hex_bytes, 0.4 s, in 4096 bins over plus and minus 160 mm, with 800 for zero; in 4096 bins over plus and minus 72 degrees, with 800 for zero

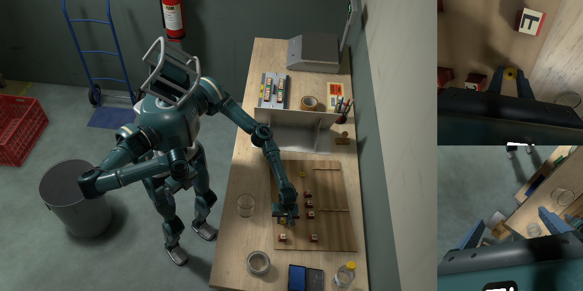R -167 1214 795, 0 100 0, 72 0 69, 110. L 252 1537 848, 0 100 0, -100 0 5, 26. Base. Camera 1560, -2 76 65, 100 3 0

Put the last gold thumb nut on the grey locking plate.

8008008008008008000007F57F5547800800800FFF800800800
